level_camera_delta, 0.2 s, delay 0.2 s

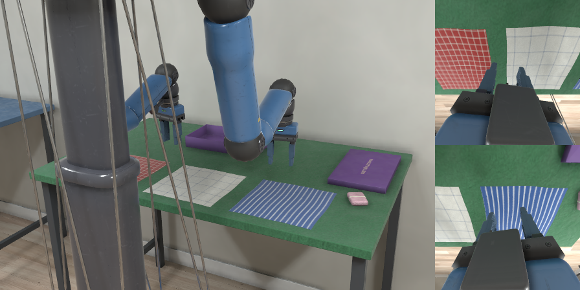R 186 571 1426, 0 100 0, 96 0 -29, 54. L -169 541 1573, 2 100 4, 77 1 -64, 45. Base. Camera 667, -1 34 94, 100 2 0

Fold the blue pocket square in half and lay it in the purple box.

R520510469500467500488 L558516459497534502497 B500500500
